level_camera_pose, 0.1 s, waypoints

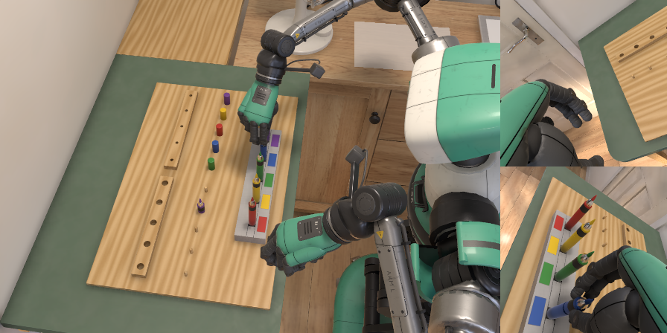R 29 1003 842, -1 100 0, -40 -1 -91, 8, tips 14 33 124, 24 57 125, 7 55 125, -10 43 56, -22 42 51. L 75 841 443, 1 100 1, 100 -1 -1, 42, tips 15 -18 124, 23 -75 125, 6 -75 125, -10 -40 66, -21 -39 59. Base. Camera 1121, 0 80 60, 100 0 0
R507751461499600500460499409008t500500500i500500500m500500500r500500500l500500500 L519710361501600501600499499042t500500500i500500500m500500500r500500500l500500500 B500500500

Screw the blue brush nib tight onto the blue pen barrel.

R507751461499600500458500409011t500499500i500502500m500502500r499500500 L519711361t500501500
